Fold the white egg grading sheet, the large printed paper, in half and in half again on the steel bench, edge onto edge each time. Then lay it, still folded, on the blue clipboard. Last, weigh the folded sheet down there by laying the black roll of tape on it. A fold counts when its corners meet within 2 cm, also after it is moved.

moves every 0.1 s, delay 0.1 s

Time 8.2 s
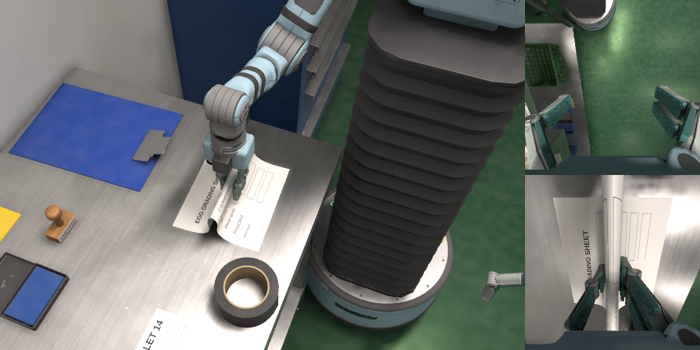C554 R485726404500600500595500468019e510684457 L597690323500600500593500463120e618648377

R500489500497500503494
R500487501495500508495
R499484501493501513500
R498484500494502515500
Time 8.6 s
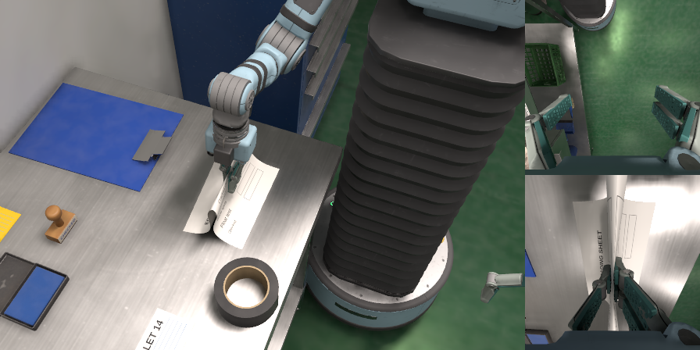C554 R485721404493600495595505468002e510685459 L597690323500600500593500463120e618648377

R496485499496503516500
R495486499497503516500
R494487499499504515500
R493490500504504513500
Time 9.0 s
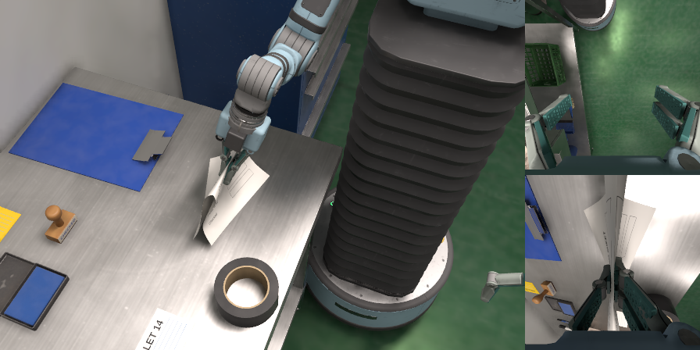C554 R483714404470595488590524463002e516689461 L597690323500600500593500463120e618648377

R493494501508503511500
R493498503511503510500
R493500504513504509500
R493501504515504508500
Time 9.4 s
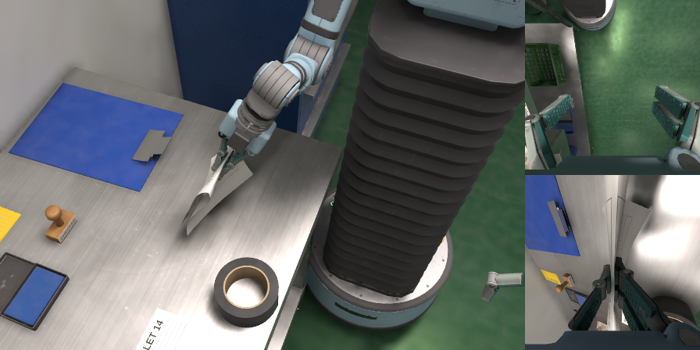C554 R480711405455589498583541462002e524690455 L597690323500600500593500463120e618648377

R493501503515503506500
R496501501510502504500
R499500500
R500500501
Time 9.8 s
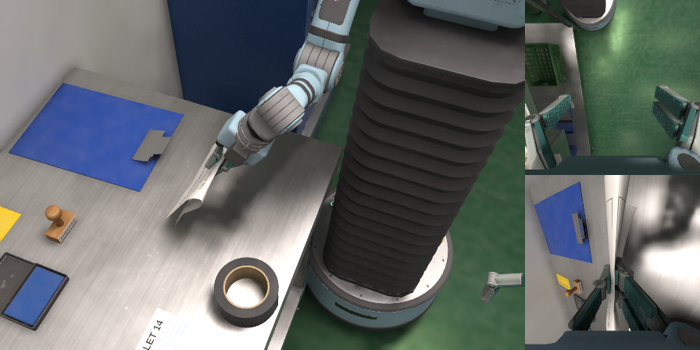C554 R477712406448583518577555468002e528688447 L597690323500600500593500463120e618648377

hold
hold
hold
hold
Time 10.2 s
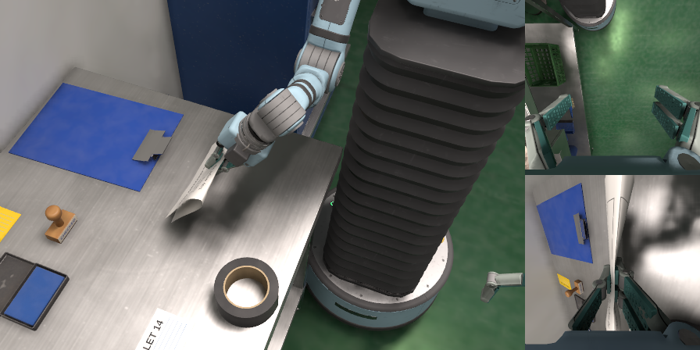C554 R477712406447583518577556468002e528688447 L597690323500600500593500463120e618648377

R513514495502500500500
R526527490503500499500
R530529488
R530526488
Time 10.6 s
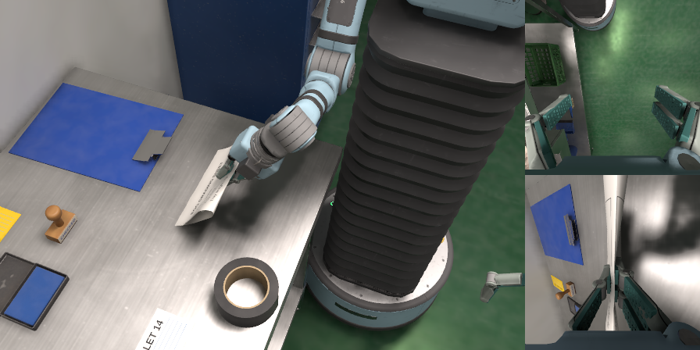C554 R484719403448583521577556469002e533688446 L597690323500600500593500463120e618648377

R529523489
R526519490499499499522
R517510494498500494500
R508501497496500489540
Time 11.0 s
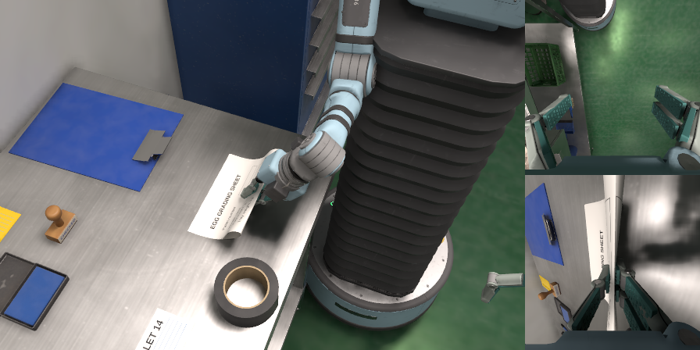C554 R496728399449583520578555469011e544688444 L597690323500600500593500463120e618648377

R504497498494500485529
R505497498493500484534
R507498497494500484500
R508499497494500485540
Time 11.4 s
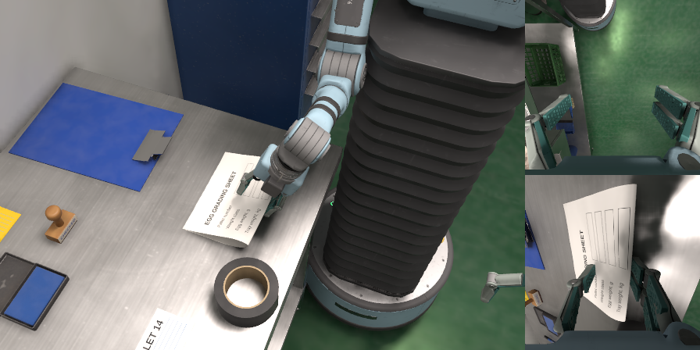C554 R498728398467594513587535465064e539688445 L597690323500600500593500463120e618648377

R507500497494500485500
R507501497494500484536
R505502498494500484500
R503503499494500485500
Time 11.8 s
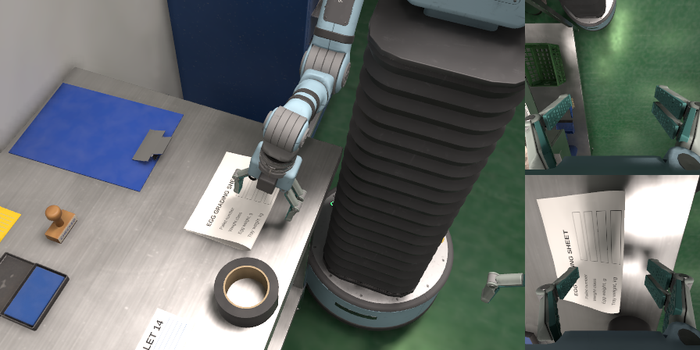C554 R502728396489599505592512463110e531688447 L597690323500600500593500463120e618648377

R501503500496500490500
hold
R500499500
hold
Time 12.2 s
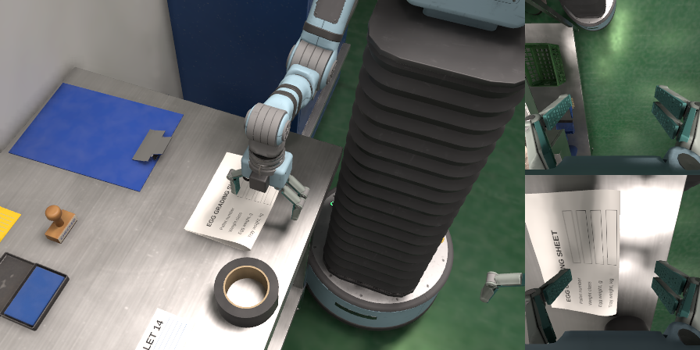C554 R502729396500600500593500463120e524688450 L597690323500600500593500463120e618648377

hold
hold
R500500500500521500500
R500500500500543500500
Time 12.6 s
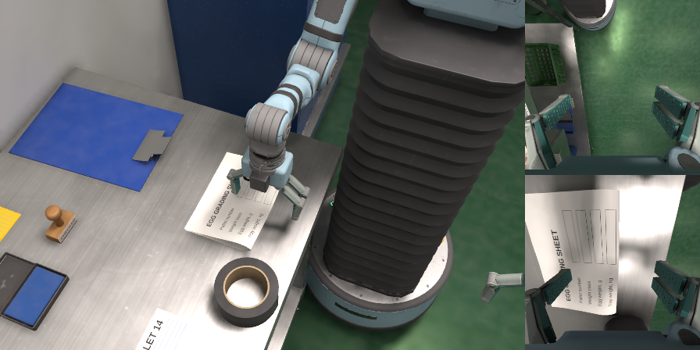C554 R502729396500600500591500459120e524688450 L597690323500600500593500463120e618648377

R500500501500551500500
R500500501500551500500
R500500500500552500500
R500500500500552500500
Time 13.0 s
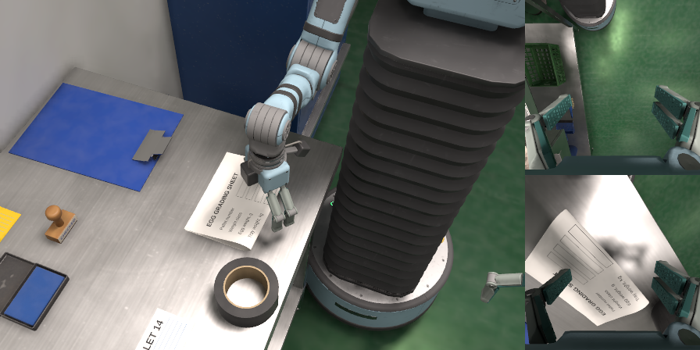C554 R502729396500600500537500407120e524688450 L597690323500600500593500463120e618648377

R500499500500551500500
R500501500500549500500
R500507501500530500500
R500514502
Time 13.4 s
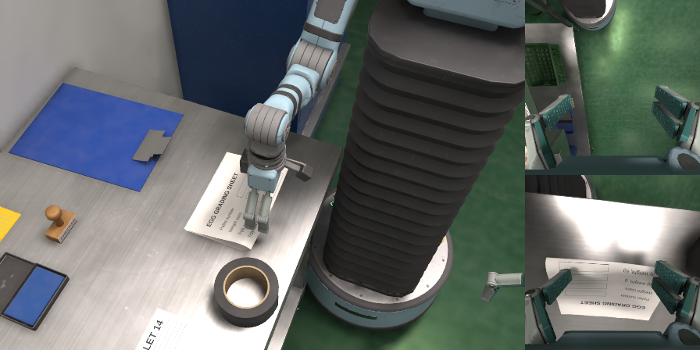C554 R502730396500600500466500406120e524688450 L597690323500600500593500463120e618648377

R500516501
R500515500
R500513500
R500511501
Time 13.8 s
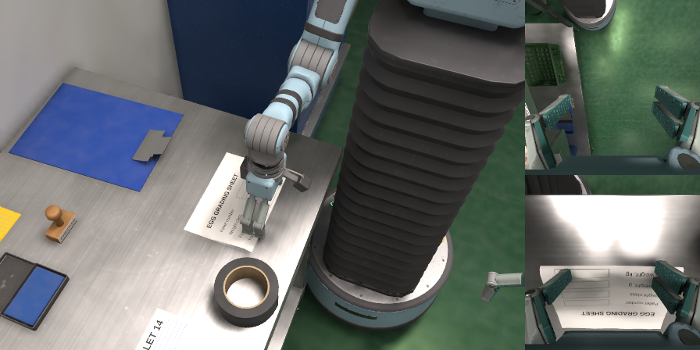C554 R502736396500600501463501407120e525688451 L597690323500600500593500463120e618648377

R501506501
R501502501
R500495500500500500500
R498487500500500500490
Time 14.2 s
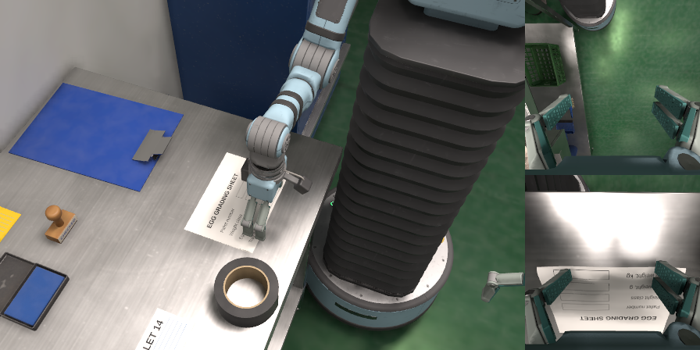C554 R502738397500600500463500407120e525689451 L597690323500600500593500463120e618648377

R492479503500500500490
R485476506500500500490
R476481510501500500489
R472490512
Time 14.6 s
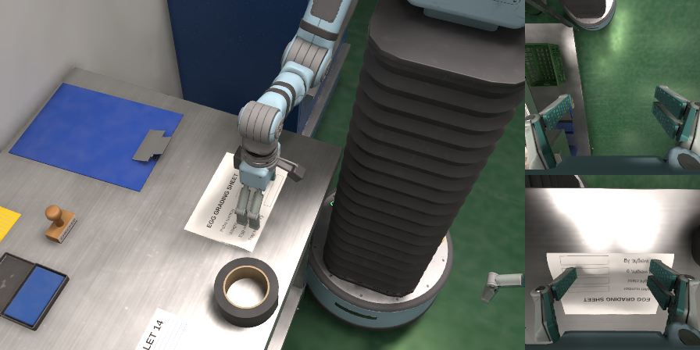C554 R498729398499600499463499407107e522688452 L597690323500600500593500463120e618648377

R480496508
R492498502
R499499500500500500500
hold
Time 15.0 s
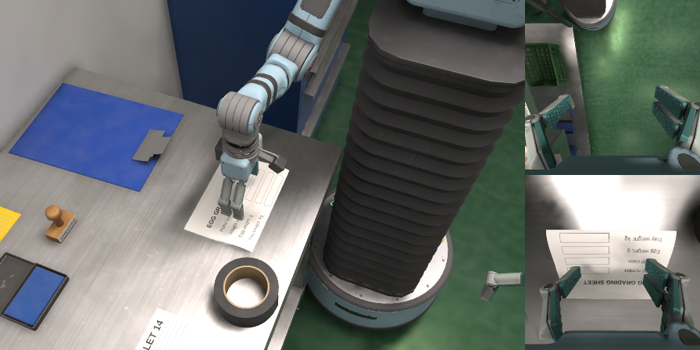C554 R491727401500600500463500407099e515686454 L597690323500600500593500463120e618648377

hold
hold
hold
R499512501
